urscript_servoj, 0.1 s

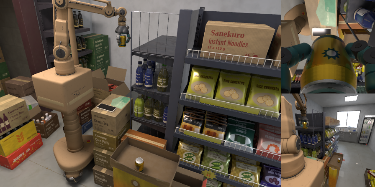R joints -32 8 100 0 90 63, 437 253 1371, 0 -1 -100, 86 -51 0, 58, tips 0 -39 119, 34 20 119, -34 20 119. Torso joints 289. Camera 1176 -1101 1677, -34 82 -46, 92 40 3
servoj([-0.5569, 0.1373, 1.7406, -0.0045, 1.5787, 1.0949])
rq_move(144)
set_thumb([0.000, -0.039, 0.119])
set_index([0.034, 0.020, 0.119])
set_middle([-0.034, 0.020, 0.119])
set_torso([0.289])

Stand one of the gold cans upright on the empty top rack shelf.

servoj([-0.5918, 0.2147, 1.6254, -0.0033, 1.5699, 1.2876])
rq_move(172)
set_thumb([0.000, -0.022, 0.112])
set_index([0.015, 0.006, 0.108])
set_middle([-0.015, 0.006, 0.108])
